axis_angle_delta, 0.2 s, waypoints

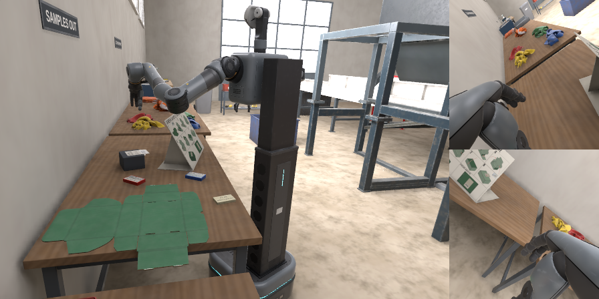R 567 -380 216, 0 0 -100, 54 84 -1, 77, tips 17 0 124, 28 94 125, 6 94 124, -17 94 121. L 478 470 313, 1 -1 -100, -94 34 -1, 96, tips 17 13 122, 29 -105 124, 6 -108 124, -18 -107 121. Base. Camera -1001 1077 563, 74 -61 -30, -63 -78 4

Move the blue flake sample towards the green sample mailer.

right position: -0.5 0.0 0.2; rotation: 0.02 -1.00 -0.01 0.5; gripper: 7.7; thumb: -0.1 0.0 0.0; index: 0.0 0.0 0.0; middle: 0.0 0.0 0.0; ring: 0.0 0.0 0.0
left position: -0.5 -0.1 0.3; rotation: 0.03 -1.00 0.04 0.3; thumb: 0.0 -0.1 0.0; index: 0.0 -0.1 -0.1; middle: 0.0 0.0 0.0; ring: 0.0 0.0 0.0
base: -2.9 0.0 0.3
